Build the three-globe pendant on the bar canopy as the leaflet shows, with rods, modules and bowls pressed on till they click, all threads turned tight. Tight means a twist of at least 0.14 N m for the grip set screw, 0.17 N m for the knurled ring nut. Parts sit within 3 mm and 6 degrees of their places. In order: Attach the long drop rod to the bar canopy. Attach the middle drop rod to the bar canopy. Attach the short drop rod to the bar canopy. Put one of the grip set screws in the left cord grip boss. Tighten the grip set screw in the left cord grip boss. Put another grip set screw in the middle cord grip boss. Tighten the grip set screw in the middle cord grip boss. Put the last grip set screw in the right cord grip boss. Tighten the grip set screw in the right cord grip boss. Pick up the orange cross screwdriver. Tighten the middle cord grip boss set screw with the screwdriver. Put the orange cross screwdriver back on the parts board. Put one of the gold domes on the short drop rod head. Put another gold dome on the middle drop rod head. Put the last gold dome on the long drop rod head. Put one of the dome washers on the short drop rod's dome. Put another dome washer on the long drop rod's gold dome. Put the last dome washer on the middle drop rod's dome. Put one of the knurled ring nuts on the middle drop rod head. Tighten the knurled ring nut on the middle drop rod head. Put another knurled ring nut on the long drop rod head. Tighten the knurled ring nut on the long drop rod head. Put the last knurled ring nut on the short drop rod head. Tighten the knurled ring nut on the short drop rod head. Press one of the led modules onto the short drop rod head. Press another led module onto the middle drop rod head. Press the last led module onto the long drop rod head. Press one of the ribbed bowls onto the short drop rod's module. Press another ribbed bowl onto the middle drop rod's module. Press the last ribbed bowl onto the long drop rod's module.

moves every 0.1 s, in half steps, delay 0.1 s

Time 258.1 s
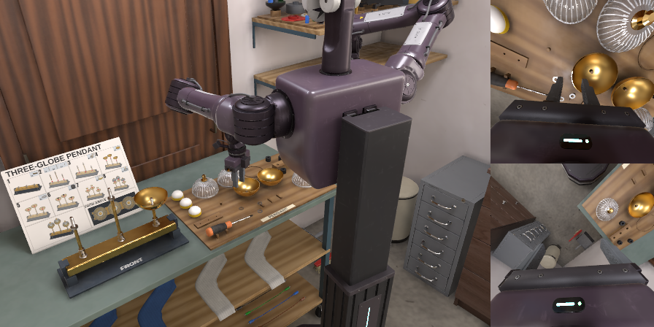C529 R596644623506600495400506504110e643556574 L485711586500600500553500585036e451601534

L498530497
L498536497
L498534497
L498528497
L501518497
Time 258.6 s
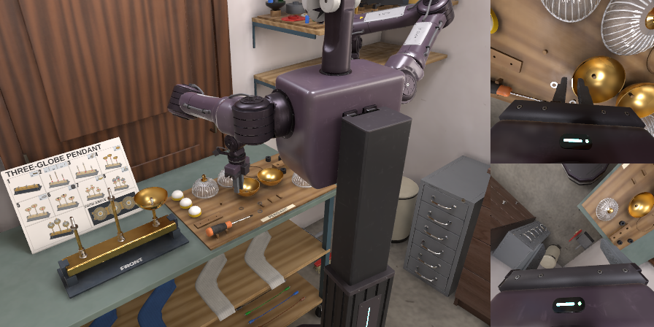C529 R596644623506600495400506504110e643556574 L485719586500600500553500585020e452605535

L499508498
hold
hold
L501498497500500500480
hold
hold
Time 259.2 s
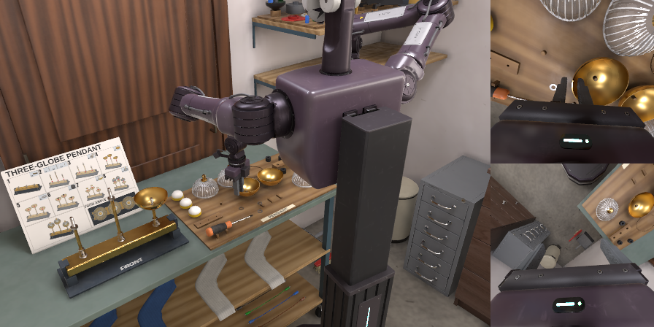C529 R596644623506600495400506504110e643556574 L485721586500600500553500585020e453607535

hold
hold
hold
hold
hold
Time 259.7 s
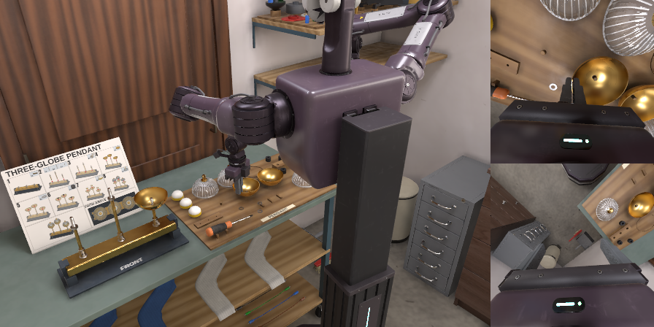C529 R596644623506600495400506504110e643556574 L485721586500600500553500585003e453607535

L498480497
L498456497
L494434499500498500500
L492420498500496500500e486452490
L486410500500496500500e484444487
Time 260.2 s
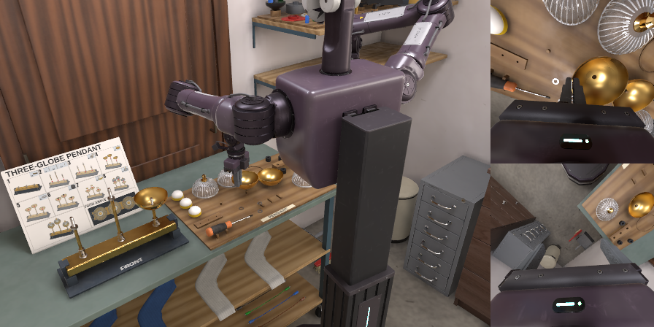C529 R596644623506600495400506504110e643556574 L484710586500600500552500586003e450602534

L479404501500494500500
L476400504500492500500
L473404503500492500500
L472402504500490500500
L472404504499490498500e498450482
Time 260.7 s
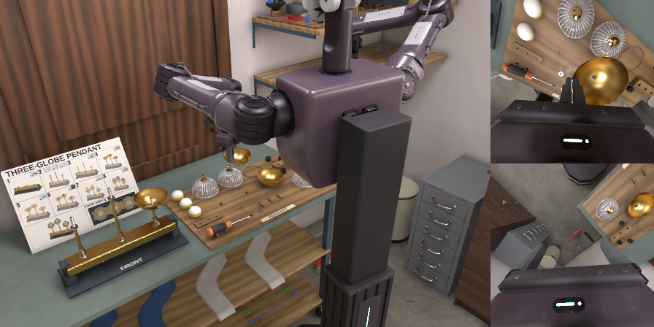C529 R596644623506600495400506504110e643555575 L477681588500600501545499589003e444585526

L472404504499490498500e506436484
L470404505500490500500e513428484
L470406505500488500500e519432485
L470410505500488500500e520442487
L476428504500492500500e521452491
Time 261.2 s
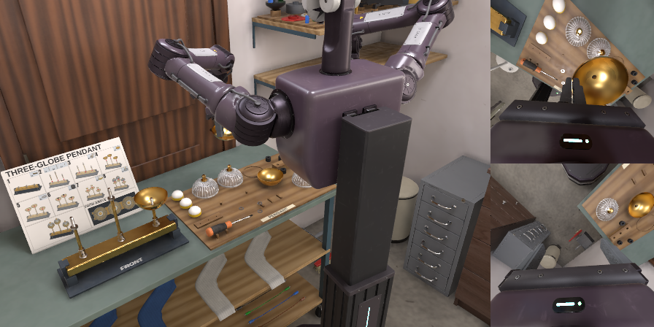C529 R596644623506600495400506504110e643556575 L470657590501600501536499593003e446570521

L482450502500496500500e517468496
L490474499
L496492498500498500500
hold
hold
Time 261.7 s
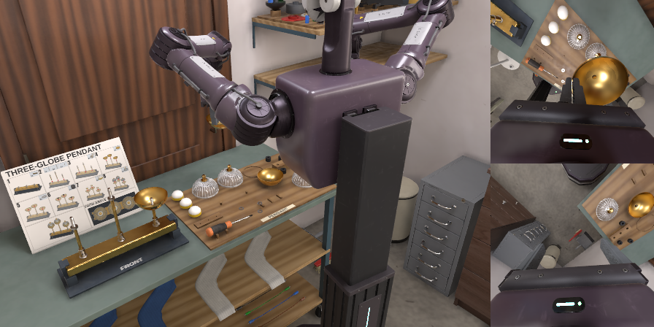C529 R596644623506600495400506504110e643555575 L467648591500600500533500595003e449562519

B500501501
B501505508
B501513520
B501523535
B500533548
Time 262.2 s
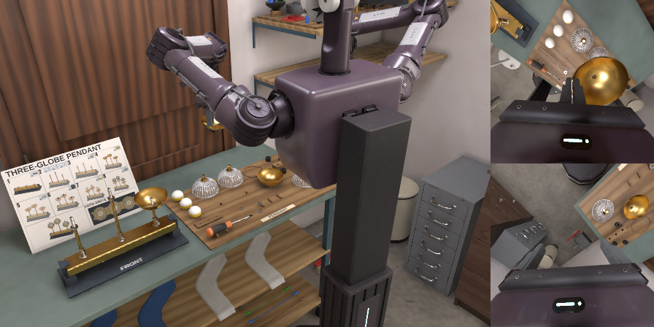C529 R584645624505600495400505498110e633555577 L457648583500600500527500596003e442562510

B500540558
L493500490 B500544565
B500546569
B500547570
B500546568
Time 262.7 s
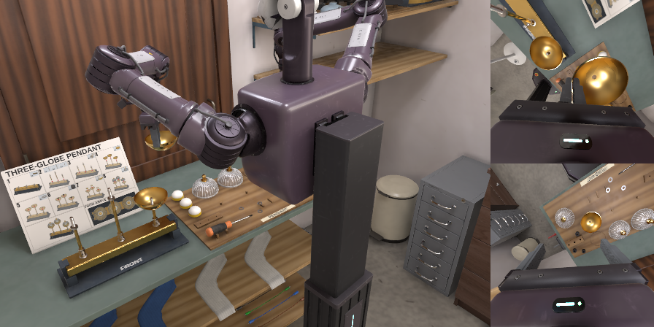C529 R526644612507600497404506473110e587555580 L413648541501600501502499600003e419562467

B500542563
B500536555
B501529544
B501520531
B500510516
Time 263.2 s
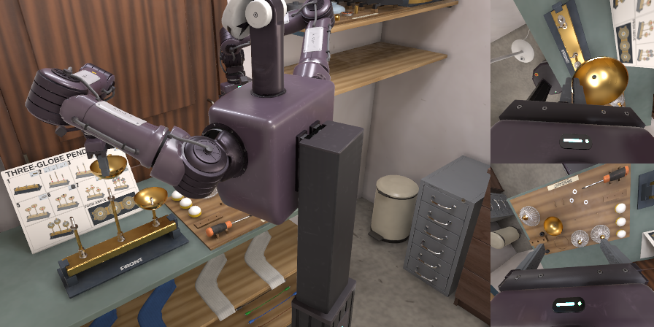C529 R486644594508600499411507455110e552555575 L389648502501600501483499598003e409562432

hold
hold
hold
hold
hold
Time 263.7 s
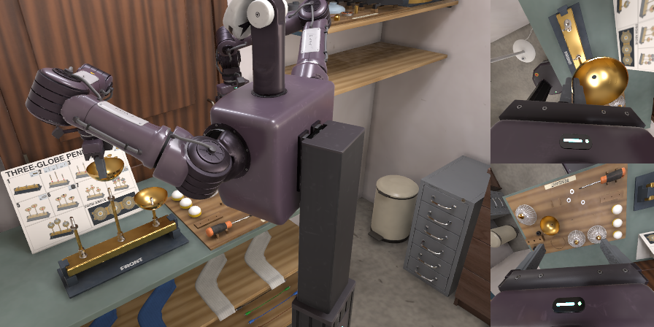C529 R487644595507600499411506455110e551556575 L391648503500600500482500598003e409562431

hold
hold
hold
hold
hold
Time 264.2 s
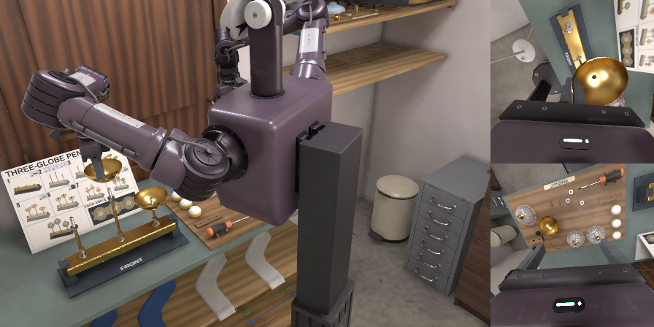C529 R486644594507600499411506455110e551555575 L390648502500600501482500598003e409562431

L483504492500494500500
L459512484500486500500
L439526480500480500500
L431536478501476502500
L443542482501480502500
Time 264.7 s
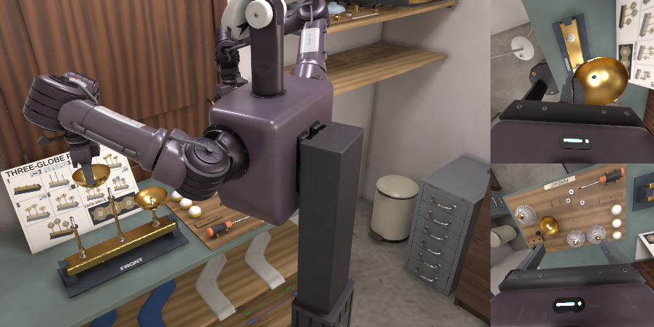C529 R486644594507600499411506455110e551555575 L380652500500600500471500596003e408565432

L460542486500484500500
L479534490
L494524494501498502500
L501512497
hold
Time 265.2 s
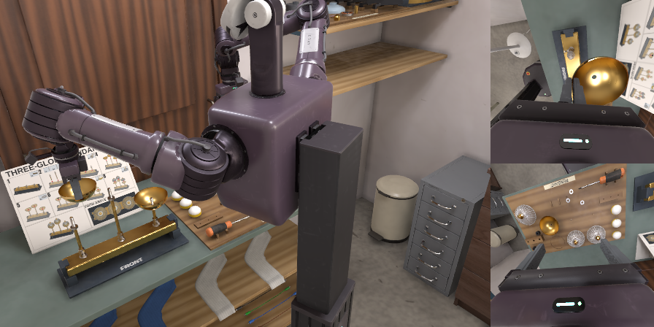C529 R486644595507600499411506455110e551555575 L371662498500600500461500592003e405571433

L501498497
hold
hold
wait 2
L499500472500498500500
L495502448
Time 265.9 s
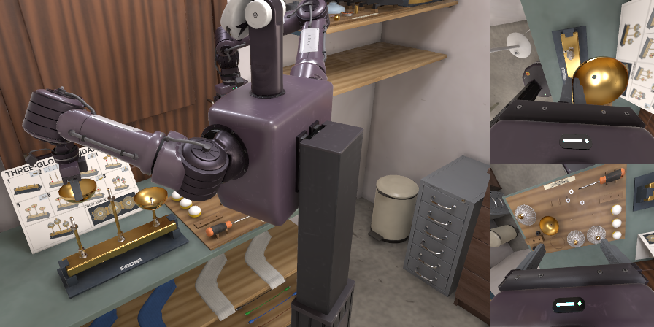C529 R486644594507600499411506455110e551555575 L371662498500600500461500592003e405572433

L493504435
L493506435502500499500e498498453
L496508446
L496508462
L499512479
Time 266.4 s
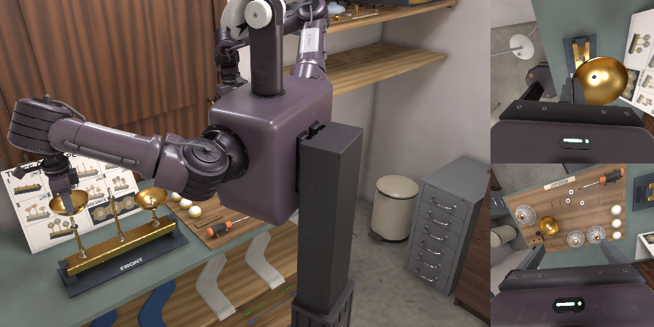C529 R486644594507600499411506455110e551555575 L369664483500600501460499592003e404571419

L501516494
L502518499
L502516499
L502510496
hold
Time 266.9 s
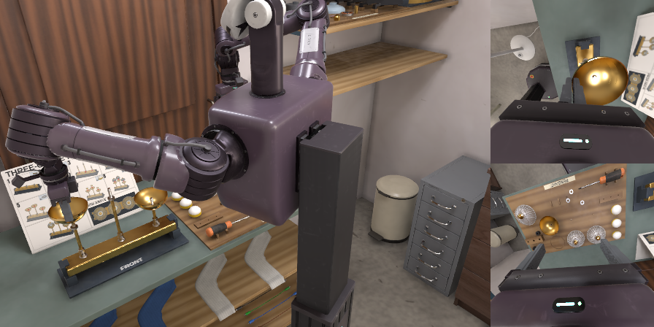C529 R486644595507600499411506455110e551555575 L369669480501600500460500592003e404574418

hold
hold
hold
L502512499
L502526499e492528505
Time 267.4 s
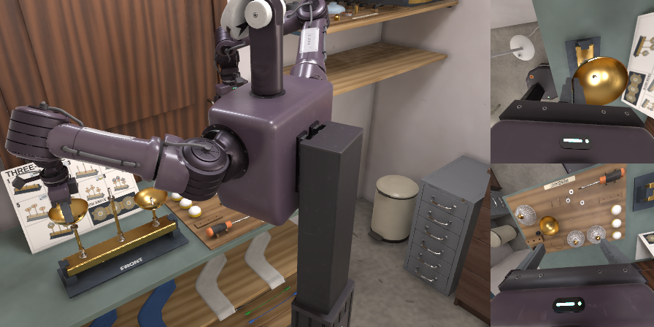C529 R486644594507600499411506455110e551555575 L369670480500600501460500592003e403574418

L502528499
L501520497
L503510498
hold
hold
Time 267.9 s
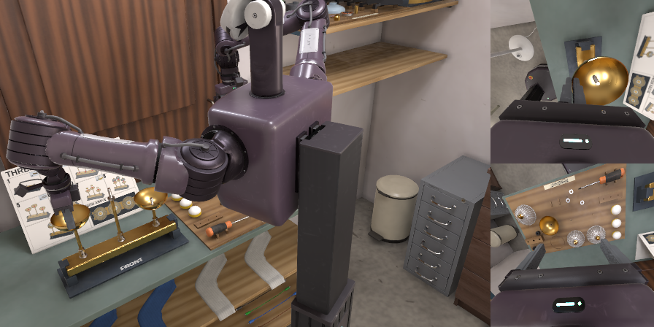C529 R486644594507600499411506455110e551556575 L369675480500600501460499592003e402578418

hold
L501500497500500500517
hold
hold
hold
hold
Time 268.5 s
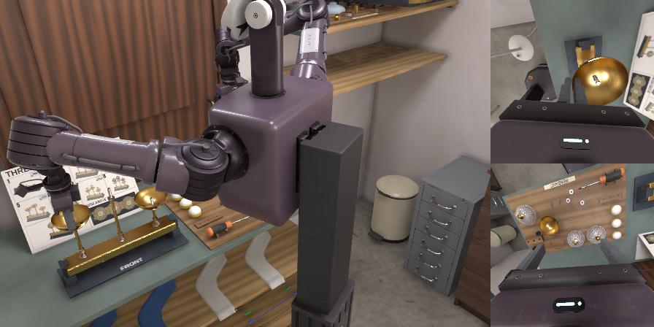C529 R486644594507600499411506455110e551556575 L369675480500600501460499592014e402578418

hold
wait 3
L502476499
L506454501500502500516
L524444515500508500500
L547446532500516500500
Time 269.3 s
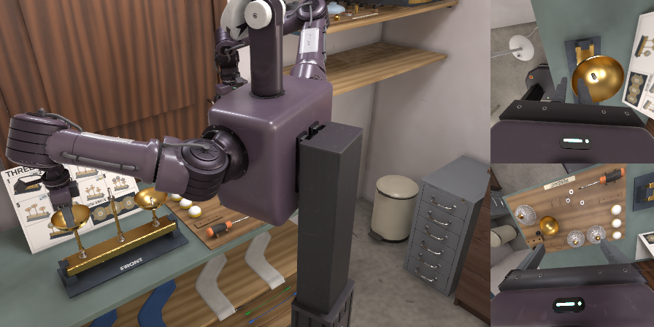C529 R486644594507600499411506455110e551556575 L369670481500600501461499592020e403576417

L567464547500524500500
L580490557500530500500
L585510561498532501500e504492554
L585522561498532501500
L580534557500530500500
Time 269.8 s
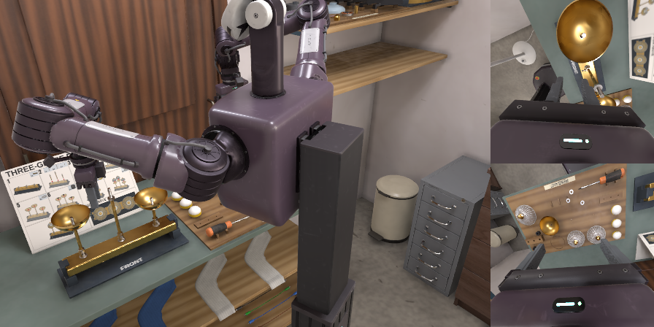C529 R486644594507600499411506455110e551556575 L388664494500600500484500599036e404572425

L571544549502526499500
L546550530500516500500
L521546510500506500500
L507526500502502499500
L502508496
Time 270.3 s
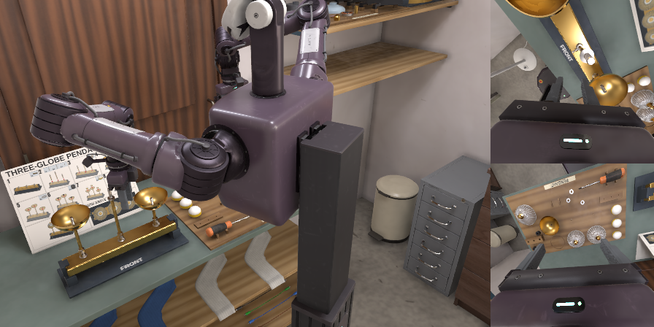C529 R486644595507600499411506455110e551556575 L403677506500600499503501600036e404577438

hold
hold
hold
B500496494
B500489483
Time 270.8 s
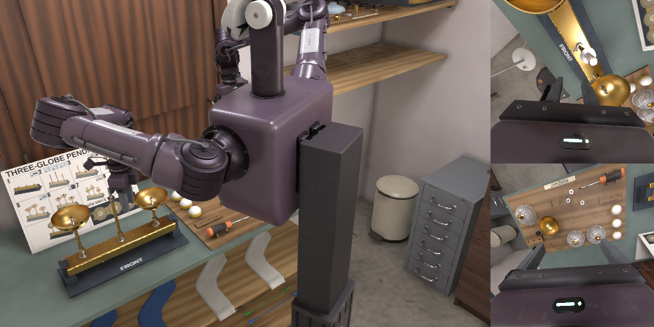C529 R486644595507600499411506455110e552556575 L403677506500600500504500600036e404577439

B500482470
B499475458
B498468449
B498462441
B498458434
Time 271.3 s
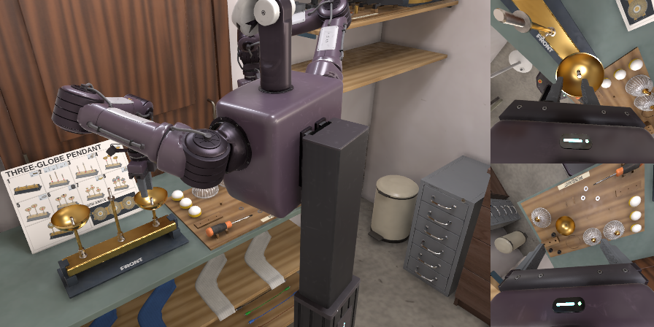C529 R510644606507600498406506466110e573556579 L416677529500600500516500599036e409577462

B497456429
B497455426
B497455426
B497455428
B497457431
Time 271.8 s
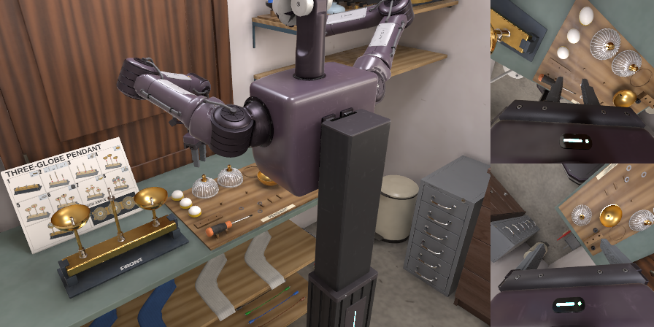C529 R568644622506600496400506493110e621556578 L457677574500600500542500591036e431577510

B497461436
B498466444
B499471453
B499478464
B499485476
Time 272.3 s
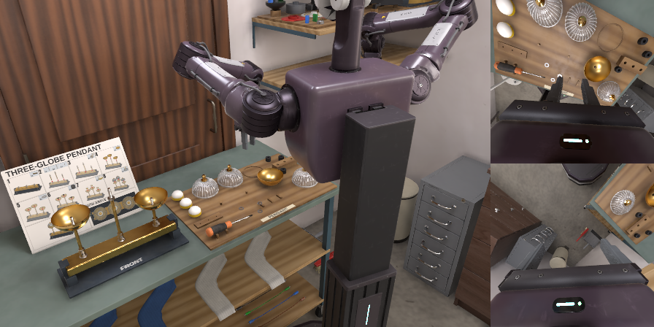C529 R622644622505600495402506518110e663555566 L502677602500600500563500577036e462577548

B500493488
hold
hold
hold
hold
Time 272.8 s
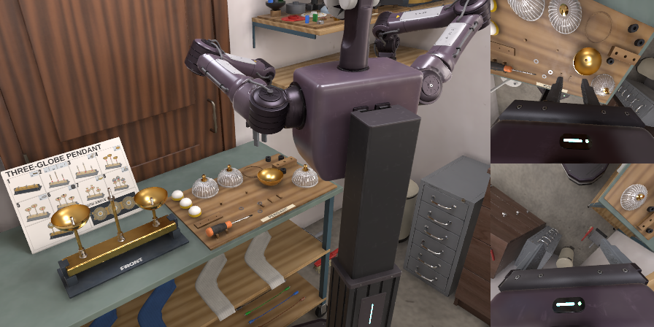C529 R628644621505600495402506521110e666555565 L507677605500600500566500575036e465577551

hold
hold
hold
hold
L496502498
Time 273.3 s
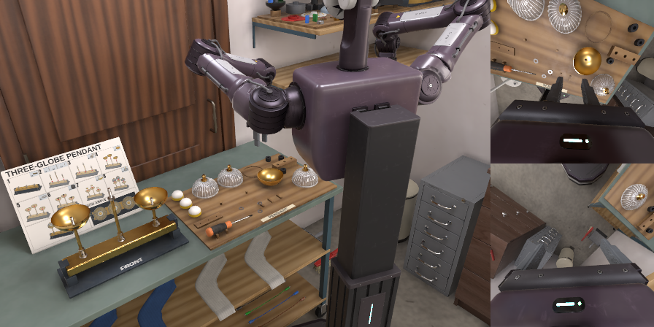C529 R629644621505600494402506521110e666556564 L508677605500600500566500575036e466577551

L498518497
L501540497
L500564500
L501580502
L500586500
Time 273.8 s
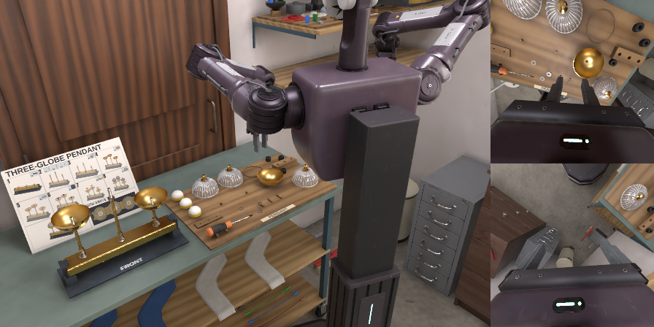C529 R628644621505600495402506521110e666556565 L508686605500600500566500575036e466582553

L498584501
L500572500502502499500e518542517
L499558498e519532514
L500540500
L499526498
